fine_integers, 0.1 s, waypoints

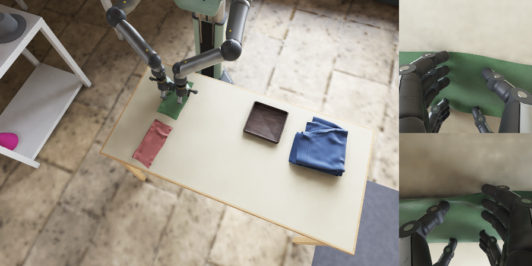R 510 -50 20, -1 8 -100, -100 0 1, 48, tips 0 -33 145, 23 32 146, 0 32 147, -23 32 147. L 512 53 20, -1 -4 -100, 100 1 -1, 48, tips 0 34 145, 23 -32 146, 0 -32 146, -23 -32 147. Base. Camera 1218 488 1443, -34 -17 -93, -36 93 -3
51045,-5039,1958,-21884,21792,1050,4766,0,-3343,14488,2303,3161,14647,0,3193,14668,-2303,3173,14660,51164,5301,1986,21891,22212,-623,4773,0,3350,14483,2303,-3175,14647,0,-3193,14625,-2303,-3168,14684,0,0,0

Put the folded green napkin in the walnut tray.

50941,-4995,1616,-21752,21827,991,4733,0,-3258,14481,2303,3088,14643,0,3204,14662,-2303,3111,14653,51149,5307,1707,21896,22206,-619,4747,0,3264,14476,2303,-3104,14640,0,-3131,14617,-2303,-3097,14676,48,-28,-1
